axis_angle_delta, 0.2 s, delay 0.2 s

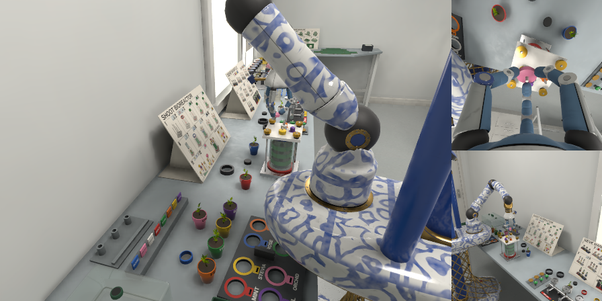R 314 -275 263, 1 1 -100, -5 -100 -1, 27, tips 0 -23 146, 20 12 146, -16 10 145. Base. Camera 60 607 602, 40 -78 -48, -89 -45 -2

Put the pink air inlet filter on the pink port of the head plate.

position: -2.5 -3.6 -0.9; rotation: -0.02 0.03 -1.00 8.6; gripper: 1.2; thumb: 0.0 1.2 -0.5; index: -1.1 -1.4 -0.8; middle: 0.6 -0.3 -0.2
base: 0.0 0.0 0.0
